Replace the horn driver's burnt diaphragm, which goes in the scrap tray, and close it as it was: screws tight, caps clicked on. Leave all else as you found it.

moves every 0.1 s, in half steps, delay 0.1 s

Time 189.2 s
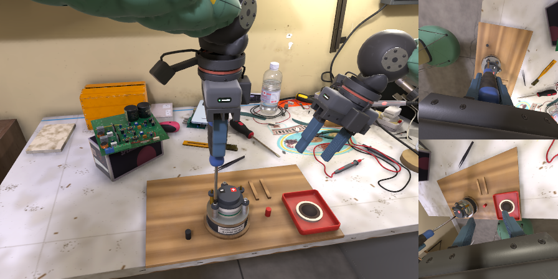C534 R554587366458591493589542515060e695548328 L505570348500600500498500600029e430480251

L499502496500618500500
L499502498500622500500
L499502498501622498500e468570530
L499502498501620498500
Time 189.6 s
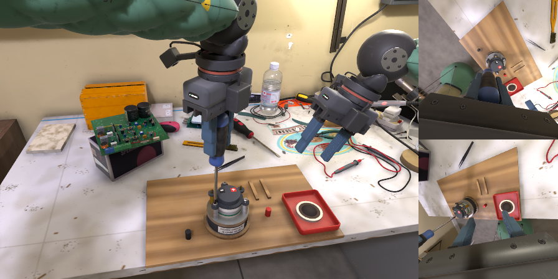C534 R554587366458591493589542515060e696548328 L505570347499600500573500569029e422492254

L499502496501616498500
L499502496500614500500
L499502498498616499500e484560526
L499502498498616499500
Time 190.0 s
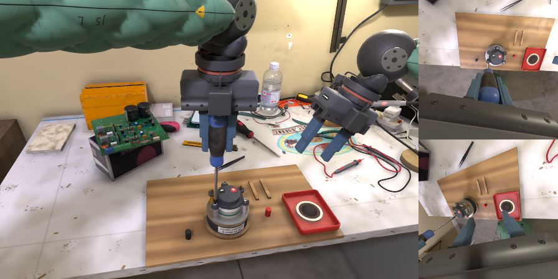C534 R554587366458591493589542515060e696548328 L505570347499600501599501489029e416503258

L499502496501614498500
L499502496501614498500e489554522
L499502498498616499500
L499502498498614499500
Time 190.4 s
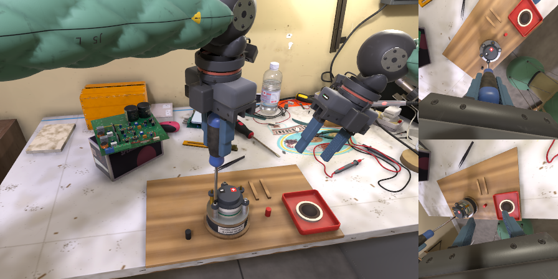C534 R554587366458591493589542515060e696548328 L505570347500600501556501417029e412513260

L499502498500614500500e496550520
L499502496500614500500
L499502496500614500500
L499502498498614499500e499546518
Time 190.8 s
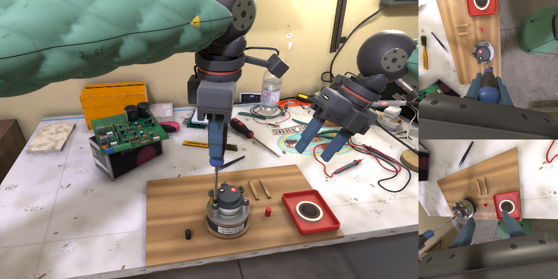C534 R554587366458591493589542515060e696548328 L505570347499600500475500403029e411521263

L497502497498614499500
L499502498498616499500
L499502498500612500500e503540518
L499502498500608500500
